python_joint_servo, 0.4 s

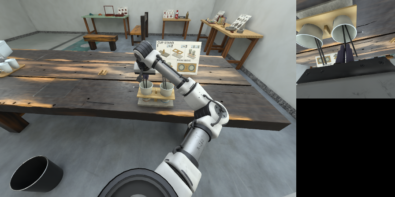R joints 60 87 -64 105 67 -99 53, 808 -126 209, 49 -14 -86, 28 96 0, 5. Torso joints 547. Base. Camera 251 -18 564, 71 -15 -68, -21 -98 0
arm.servo_j([1.054, 1.518, -1.120, 1.833, 1.176, -1.725, 0.928])
arm.gripper.move(0.005)
torso.move(0.547)
base.move(0.000, 0.000, 0.000)

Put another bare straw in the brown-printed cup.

arm.servo_j([1.049, 1.513, -1.126, 1.819, 1.179, -1.727, 0.920])
arm.gripper.move(0.027)
